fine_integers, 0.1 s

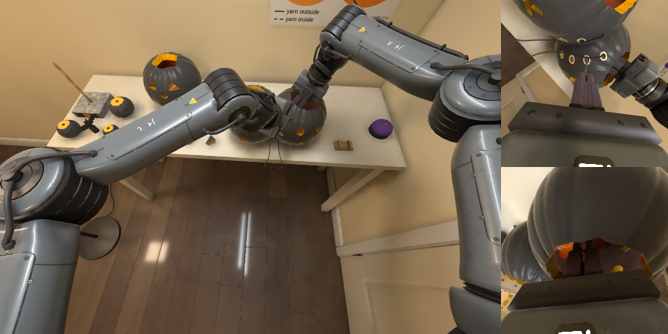R 659 -276 129, 3 35 -94, -67 -69 -28, 9. L 577 -209 185, 39 -57 -72, 49 -53 69, 2. Base. Camera 222 -15 635, 45 -11 -89, -24 -97 0
65919,-27641,12854,-26021,10166,1466,908,57733,-20886,18538,22384,8259,2356,172,0,0,0

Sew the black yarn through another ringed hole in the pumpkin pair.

66364,-28700,13627,-26136,10381,1147,954,57064,-20687,19263,22401,8274,2312,3,2,-2,0
